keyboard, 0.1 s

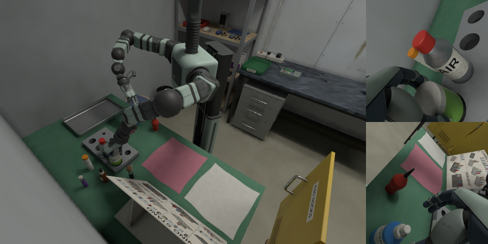R -262 642 827, 0 100 0, 59 0 -81, 64, tips 13 1 105, 20 77 106, 5 78 105, -9 34 55. L -302 719 516, 0 100 0, 93 0 37, 47, tips 13 -9 104, 20 -69 105, 5 -69 105, -8 -36 46. Base. Camera 801, 3 68 73, 100 -4 0

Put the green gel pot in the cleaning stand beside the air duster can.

L> f2 w1 x14
